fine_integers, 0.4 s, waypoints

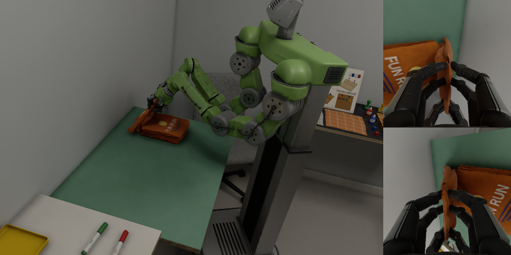R 428 -444 181, 57 -12 -81, -73 36 -57, 2, tips 17 -10 145, 18 8 144, -18 8 144, -18 -10 145. L 483 -335 181, 44 -39 -81, 73 -36 58, 3, tips 19 12 145, 18 -8 143, -18 -8 144, -18 10 145. Base. Camera 657 1083 1001, -23 -81 -54, -97 20 10
42760,-44442,18136,-14391,22069,-6040,156,1710,-998,14476,1842,758,14356,-1842,846,14440,-1842,-1014,14477,48298,-33455,18125,21828,12821,2568,323,1901,1155,14517,1842,-768,14333,-1842,-775,14354,-1842,1015,14513,0,0,0

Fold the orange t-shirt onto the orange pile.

40468,-43264,16290,-14490,22283,-5671,0,1884,1704,12862,1842,-2848,11810,-1842,-2903,11840,-1842,2778,11853,46005,-32284,16320,22132,12950,2367,0,1825,-1624,12892,1842,2729,11922,-1842,2758,11821,-1842,-2854,11758,4,17,-1
